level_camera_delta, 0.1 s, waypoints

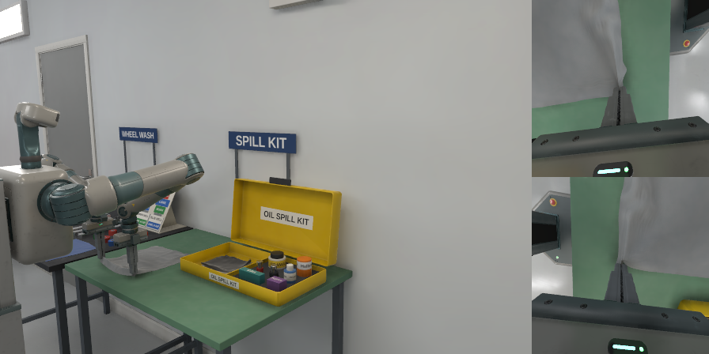R -555 662 1729, 2 100 1, 67 -2 74, 1. L -753 660 1908, 1 100 2, -67 2 -74, 2. Base. Camera 697, 0 16 99, 100 1 0

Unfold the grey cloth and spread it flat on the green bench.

R486520486499500502499 L486520486498500501498 B500500500
